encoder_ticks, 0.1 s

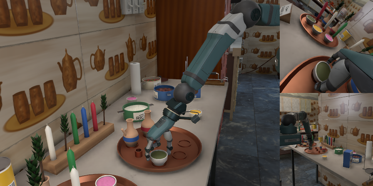R joints -52 76 66 2 0, 479 565 39, 0 0 -100, 61 79 0, 44, tips 15 7 124, 15 88 125, 7 44 63. Torso joints 872. Base. Camera 143 1243 529, 48 -82 -32, -87 -49 -5
1454,2909,2795,2066,2049,44,15,7,124,15,88,125,7,44,63,872,0,0,2048

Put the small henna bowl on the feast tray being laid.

1454,2909,2794,2066,2048,52,15,1,124,15,93,125,7,44,71,872,0,0,2048
